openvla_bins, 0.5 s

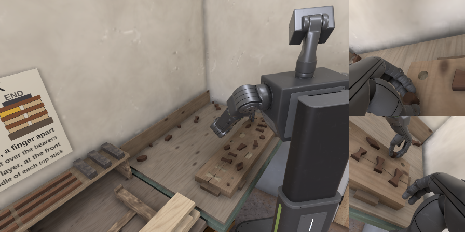R 722 1 1265, 9 86 51, -57 -37 73, 50, tips 13 8 104, 20 70 105, 5 71 106, -9 34 56, -18 33 50. L 536 20 1439, 31 82 49, 0 51 -86, 16, tips 12 -22 104, 20 -50 105, 5 -52 105, -8 -35 47, -18 -35 43. Base. Camera 837, -11 -87 -47

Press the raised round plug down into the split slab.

128 128 128 128 128 128 160 128 128 128 128 128 128 128 128 128 128 128 128 128 128 128 125 107 132 131 118 145 159 129 140 128 128 113 128 128 114 128 128 129 133 128 129 132 128 128 128
